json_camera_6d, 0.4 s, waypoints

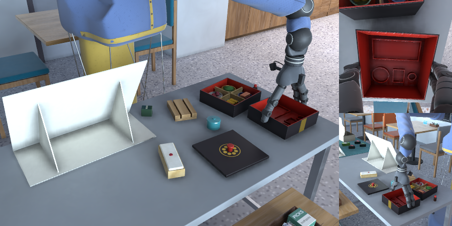R 407 -13 1179, 0 85 53, 82 -30 48, 152, tips 0 -96 174, 15 96 175, -15 96 175. Camera 653, 0 -85 -52
{"arm": {"position": [0.407, -0.013, 1.179], "rotation": [-0.568, -0.437, 0.697, 0.823, -0.299, 0.483], "gripper": 0.152, "thumb": [0.000, -0.096, 0.174], "index": [0.015, 0.096, 0.175], "middle": [-0.015, 0.096, 0.175]}}

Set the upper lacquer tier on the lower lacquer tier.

{"arm": {"position": [0.408, -0.018, 1.176], "rotation": [-0.568, -0.437, 0.698, 0.823, -0.298, 0.483], "gripper": 0.152, "thumb": [0.000, -0.069, 0.183], "index": [0.015, 0.074, 0.183], "middle": [-0.015, 0.073, 0.183]}}
